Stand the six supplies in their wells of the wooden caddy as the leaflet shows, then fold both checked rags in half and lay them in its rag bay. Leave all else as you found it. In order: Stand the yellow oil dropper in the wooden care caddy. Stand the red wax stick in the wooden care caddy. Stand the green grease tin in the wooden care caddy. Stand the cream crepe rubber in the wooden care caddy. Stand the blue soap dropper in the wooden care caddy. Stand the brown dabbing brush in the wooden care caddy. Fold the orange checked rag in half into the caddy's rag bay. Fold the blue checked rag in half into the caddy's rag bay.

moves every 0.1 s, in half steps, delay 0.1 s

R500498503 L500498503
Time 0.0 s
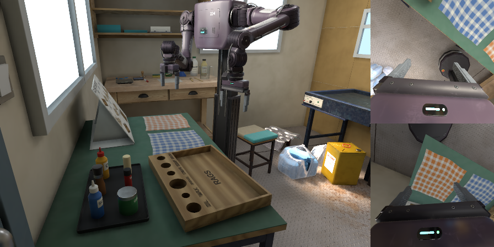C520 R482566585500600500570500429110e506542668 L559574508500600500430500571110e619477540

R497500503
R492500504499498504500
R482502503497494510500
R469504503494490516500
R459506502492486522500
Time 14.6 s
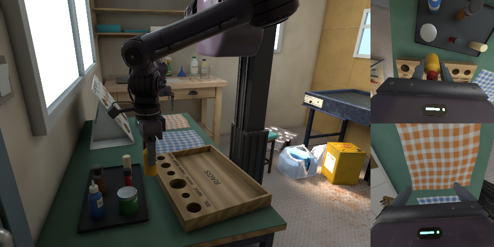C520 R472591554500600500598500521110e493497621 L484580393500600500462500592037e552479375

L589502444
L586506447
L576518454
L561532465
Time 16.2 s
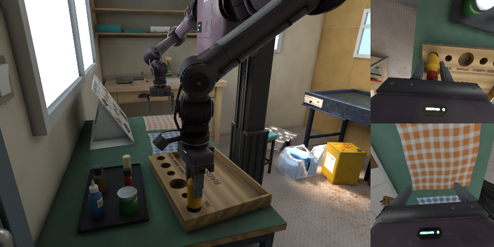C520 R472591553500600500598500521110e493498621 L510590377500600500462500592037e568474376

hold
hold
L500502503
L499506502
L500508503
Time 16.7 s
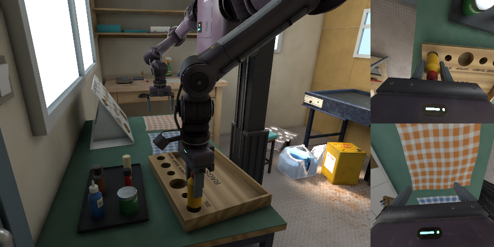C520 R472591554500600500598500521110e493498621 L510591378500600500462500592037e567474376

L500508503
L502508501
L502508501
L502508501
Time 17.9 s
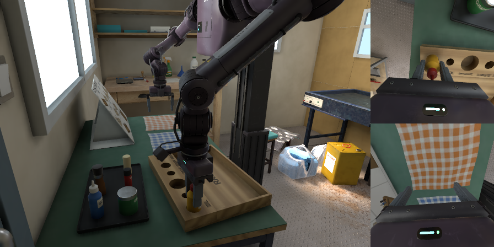C520 R472591554500600500598500521110e493498621 L510598377500600500462500592036e564477375

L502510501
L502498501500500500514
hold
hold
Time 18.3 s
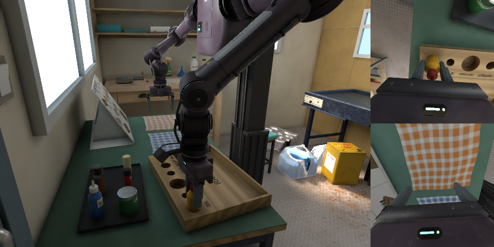C520 R472591554500600500598500521110e493498621 L510598378500600500462500592036e564477375

hold
hold
hold
L502470501
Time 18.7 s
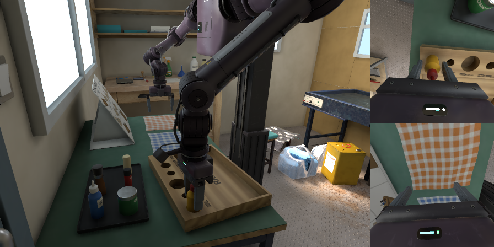C520 R472591554500600500598500521110e493498621 L510598378500600500462500592050e564477375

L502438501
L502412501
L498406506
L469432524
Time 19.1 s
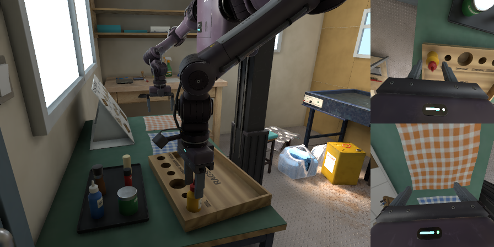C520 R472591553500600500598500521110e493498621 L510584377500600500462500592050e572471377

L438466542500500500497
L416494552
L411512556
L412518557
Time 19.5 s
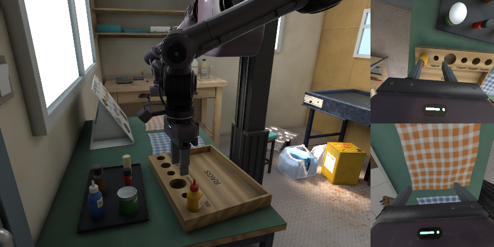C520 R472591554500600500598500521110e493498621 L495578386500600500462500592047e558477375

L415516557
L414514558e400530512
L417516558e399526520
L415516557
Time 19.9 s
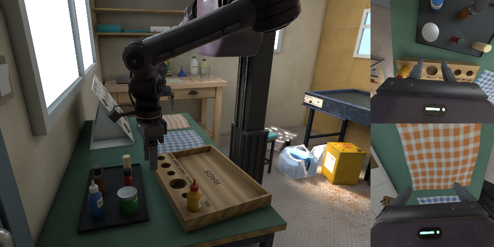C520 R472591554500600500598500521110e493497621 L476582399500600500462500592047e537484377

L419518552
L441524539
L471528522
L491518508
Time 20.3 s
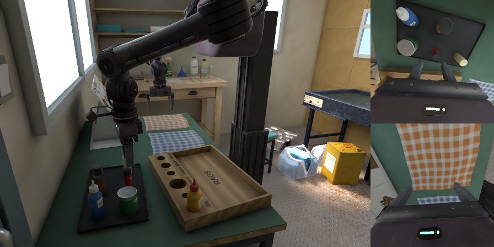C520 R471591554500600500598500521110e493497621 L460588408500600500462500592047e523490383

hold
L504500498
hold
hold
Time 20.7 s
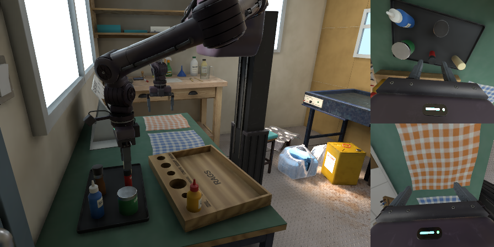C520 R472591554500600500598500521110e493497621 L460589409500600500462500592047e522490383

hold
hold
L504498498
hold
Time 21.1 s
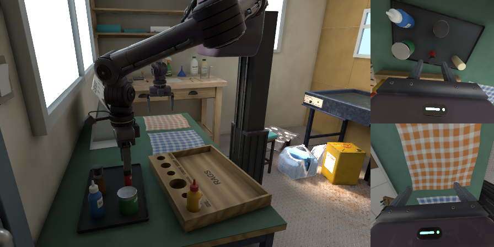C520 R472591554500600500598500521110e493497621 L460589409500600500462500592047e523490383

hold
L502500501
hold
L502508501
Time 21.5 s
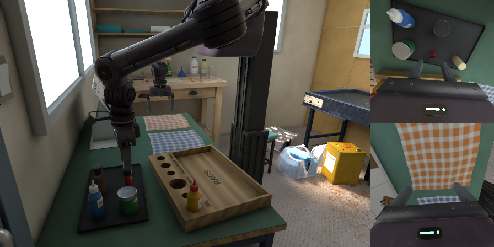C520 R472591554500600500598500521110e493497621 L460589409500600500462500592047e523490383

L502524501
L503538500
L500544500500500500500
L500542500500500500463
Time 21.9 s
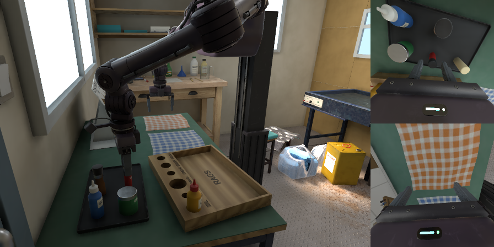C520 R472591554500600500598500521110e493497621 L460597409500600500462500592047e521494385

L502534501
L502522501
hold
hold
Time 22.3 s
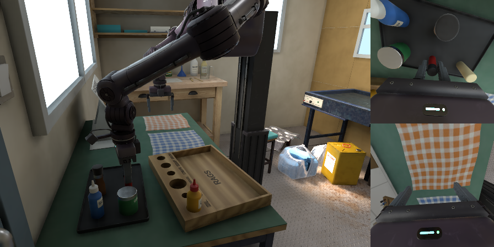C520 R472591554500600500598500521110e493497621 L459602409500600500462500592022e520496387

hold
hold
hold
L507472498
L518448494
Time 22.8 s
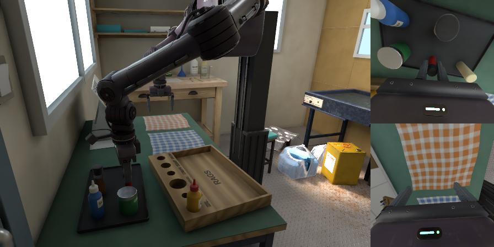C520 R472591554500600500598500521110e493497621 L460600409500600500462500592022e521495386

L547448482e541466470
L578462469e564464465
L592474463
L596484461
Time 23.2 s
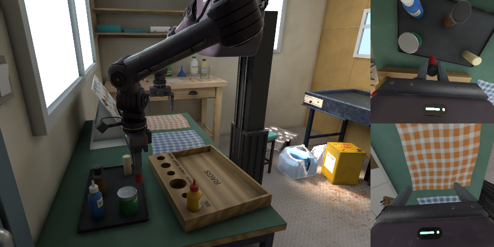C520 R472591554500600500598500521110e493497621 L474591403500600500462500592022e535487378

L596488461
L595488462
L594488464
L589490466
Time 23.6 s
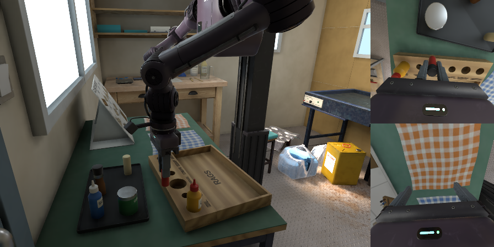C520 R472591554500600500598500521110e493497621 L495589394500600500462500592022e555480375

L566504475
L539516485
L518512494
hold
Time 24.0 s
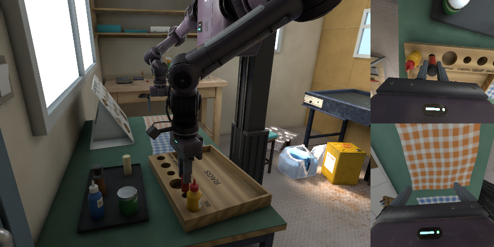C520 R472591554500600500598500521110e493498621 L505591390500600500462500592022e563477375

hold
hold
L502498501
hold
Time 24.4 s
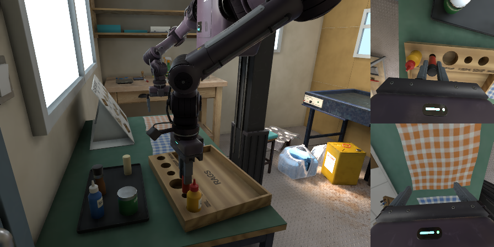C520 R472591554500600500598500521110e493497621 L505591390500600500462500592022e563477375

L502502501
L502506501
L502510501
L502510501
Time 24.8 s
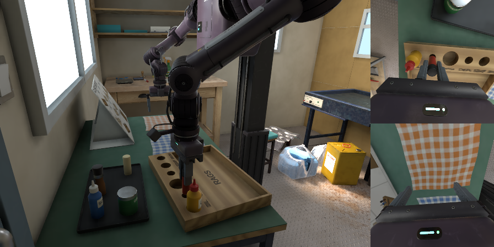C520 R472591554500600500598500521110e493497621 L505592390500600500462500592022e562477375

L502508501
L502508501
L503510503
L503510503
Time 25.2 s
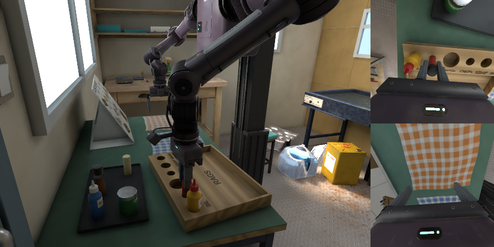C520 R472591554500600500598500521110e493497621 L505594390500600500462500592022e561478375

L502508501
L502508501
L502510501
L502510501
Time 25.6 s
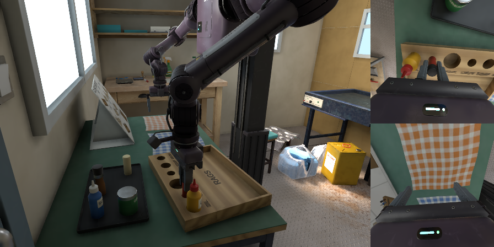C520 R472591554500600500598500521110e493497621 L505597390500600500462500592022e560479375

L502508501
L502508501
L502508501
L502508501
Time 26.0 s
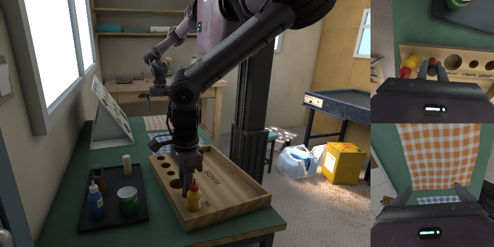C520 R472591554500600500598500521110e493497621 L505599390500600500462500592022e559480375

L502508501500500500512
hold
hold
hold
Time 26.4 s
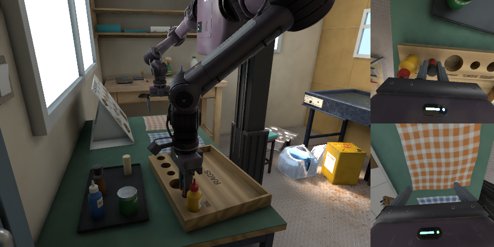C520 R472591554500600500598500521110e493497621 L505600390500600500462500592022e559481375

hold
hold
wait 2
L502474501
L499446502
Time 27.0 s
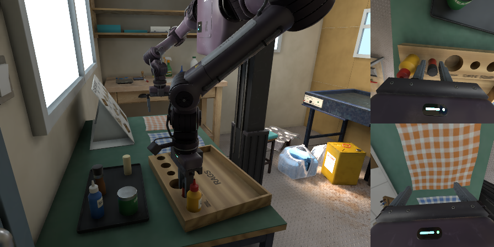C520 R472591554500600500598500521110e493497621 L505600390500600500462500592034e560480375

L483432499
L464432496500500500540
L437462494501500498540
L414498490501500498540e425528499
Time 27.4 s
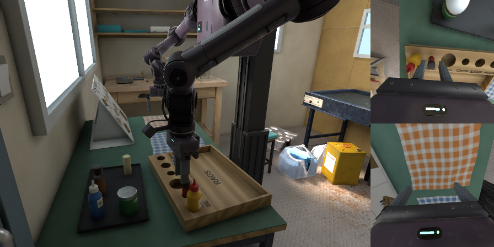C520 R472591554500600500598500521110e493497621 L499586389500600500462500592034e558479375

L404516489500500500540e414528503
L404518489499500502540
L410518492
L420516492
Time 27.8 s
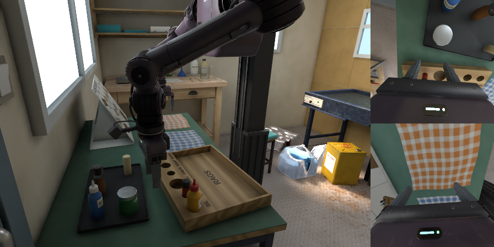C520 R471591553500600500598500521110e493498621 L477590387500600500462500592074e540485377

L437514494
L456510497
L480506499
hold
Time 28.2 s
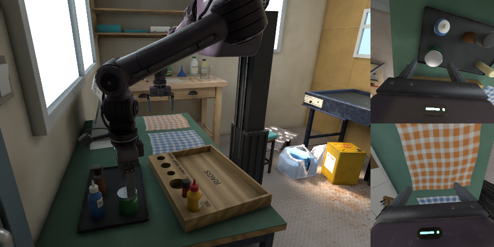C520 R472591554500600500598500521110e493497621 L465593385500600500462500592078e530488380

L503498500500500500500
hold
hold
L502520501
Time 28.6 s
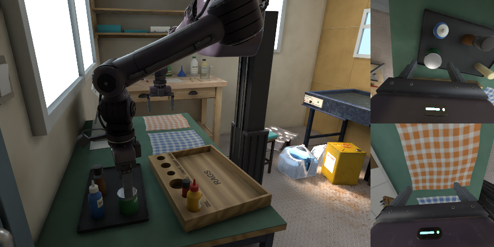C520 R472591554500600500598500521110e493497621 L465593385500600500462500592078e530488380

L500540503500500500462
L502544504
L502536501
L503520500
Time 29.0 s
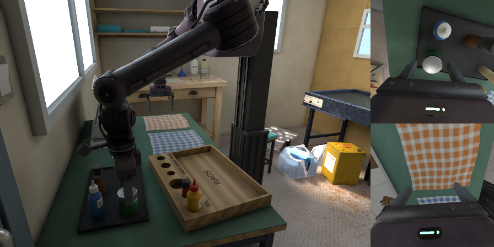C520 R472591554500600500598500521110e493497621 L464601385500600500462500592071e527493382

L502504501
hold
hold
hold
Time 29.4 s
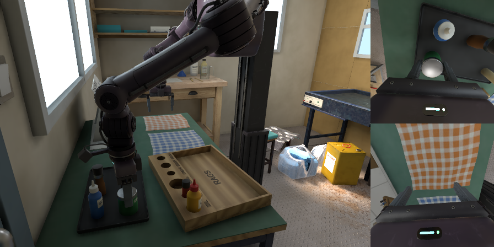C520 R472591554500600500598500521110e493497621 L464602385500600500462500592052e527493382

hold
hold
hold
L503496503
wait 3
L513472506
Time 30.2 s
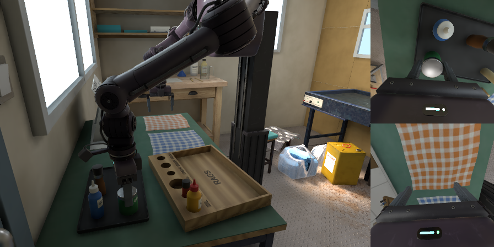C520 R472591554500600500598500521110e493497621 L464602386500600500462500592052e527493382

L527448515
L555446528e549466476
L583458544
L594464550
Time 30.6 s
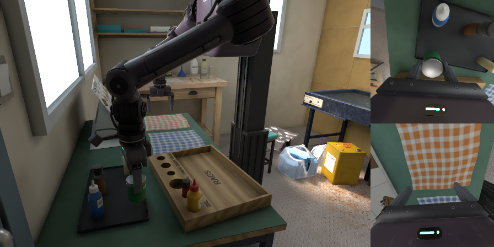C520 R472591554500600500598500521110e493497621 L476592392500600500462500592052e539486377

L594468550500500500500
L591472551
L583480547
L557506532
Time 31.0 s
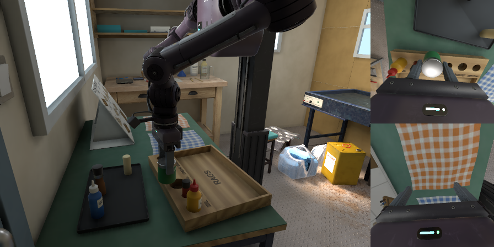C520 R472591554500600500598500521110e493497621 L495586402500600500461500592052e554481375

L528528516
L510522506
L503506503
hold
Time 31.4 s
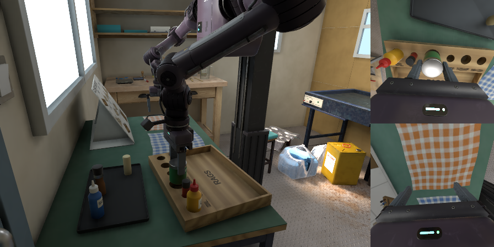C520 R472591554500600500598500521110e493498621 L498590404500600500461500592052e555482375

hold
hold
hold
L500502500
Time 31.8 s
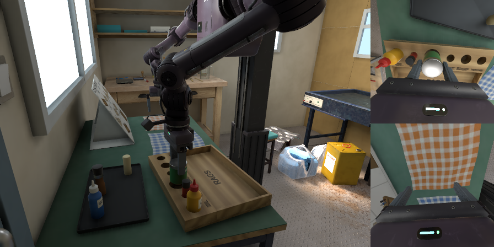C520 R472591554500600500598500521110e493497621 L499590404500600500461500592052e555482375

L500506500
L502508501
L502508501
L502508501
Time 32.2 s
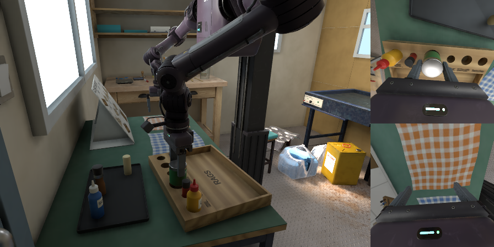C520 R472591554500600500598500521110e493498621 L499592404500600500462500592052e554483375

L503510500
L504510501
L503508503
L502508501
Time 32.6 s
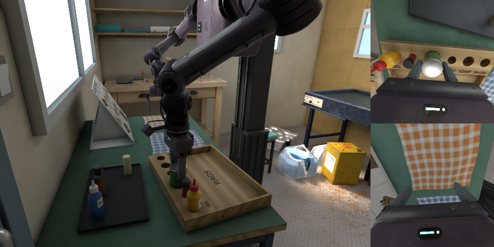C520 R472591554500600500598500521110e493497621 L499595404500600500461500592052e553483375

L500508500
L502508501
L502508501
L502508501
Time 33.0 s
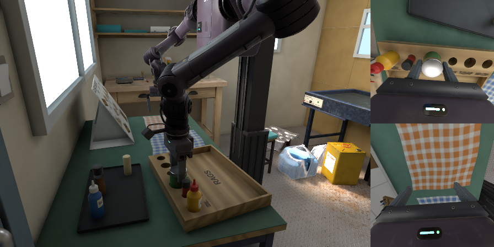C520 R472591554500600500598500521110e493497621 L499597404500600500462500592052e553485375

L502510501
L503510500
L503508500
L502506501500500500512
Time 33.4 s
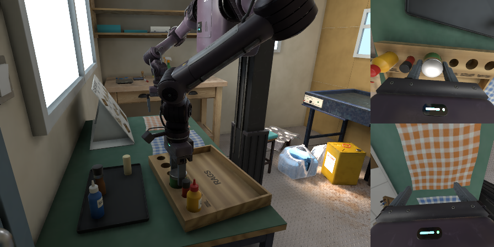C520 R472591554500600500598500521110e493497621 L499600404500600500461500592052e552486376

hold
L502500501
hold
hold
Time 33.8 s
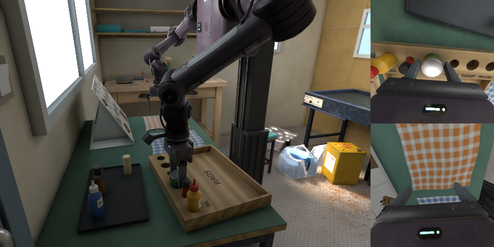C520 R472591554500600500598500521110e493497621 L499600404500600500461500592064e552486376

hold
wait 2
L502474501
L497448503
L484436513
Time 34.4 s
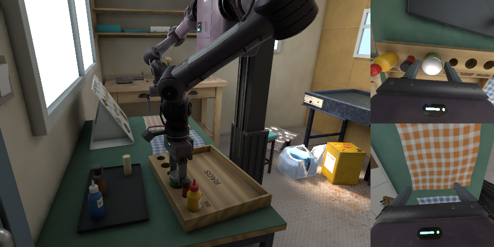C520 R472591554500600500598500521110e493497621 L498595404500600500461500592064e553484375

L465442526500500500488e473490498
L441466539
L423492547
L418506551
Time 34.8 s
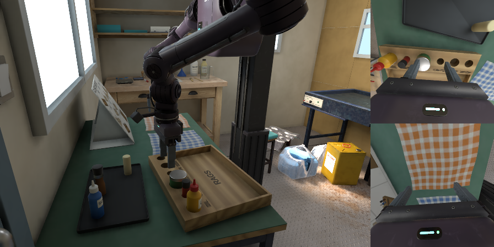C520 R472591554500600500598500521110e493498621 L486587412500600500461500592057e542485376

L418506551
L419504552
L421504553
L422504552
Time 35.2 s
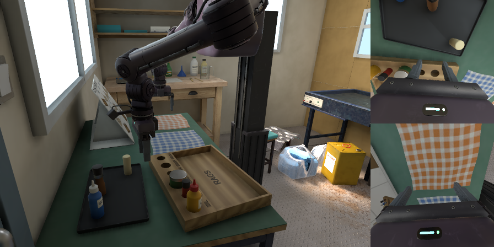C520 R472591554500600500598500521110e493497621 L467589423500600500461500592052e523492384

L426504547
L442504537
L462504526
L482502511
